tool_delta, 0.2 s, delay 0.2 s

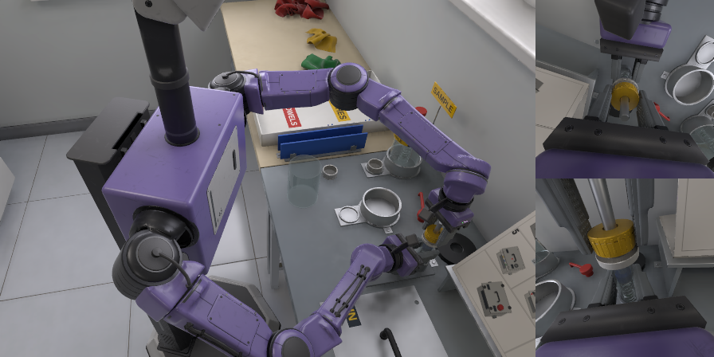R 419 877 552, 88 29 37, 39 0 -92, 31. L 415 803 551, 0 100 0, -36 0 93, 44. Base. Camera 962, 0 74 67, 100 0 0

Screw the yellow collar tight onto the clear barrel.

R500500500500500500495 L500500500500500554494 B500500500
